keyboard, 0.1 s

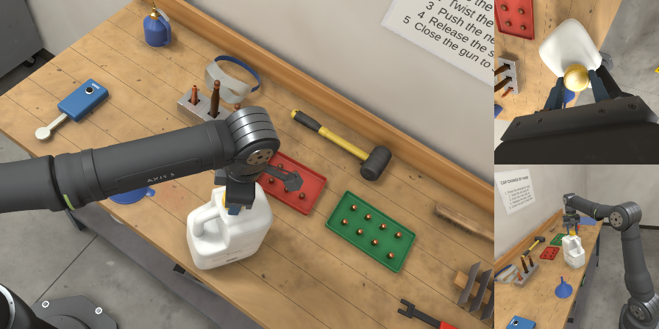R 78 736 340, 0 100 0, -2 0 -100, 46. Camera 1009, 12 86 49, 99 -14 0

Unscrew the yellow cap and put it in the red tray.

> r3 q1 x10
